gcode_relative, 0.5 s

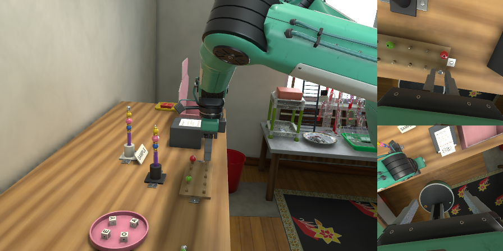R 479 -140 352, 0 0 -100, 0 -100 0, 110. L 567 -26 44, 0 -1 -100, 18 -98 0, 22. Base. Camera 413 770 414, 25 -91 -33, -96 -28 5

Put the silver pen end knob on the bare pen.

T2 G91 G1 X0.5 Y0.2 Z-12.6
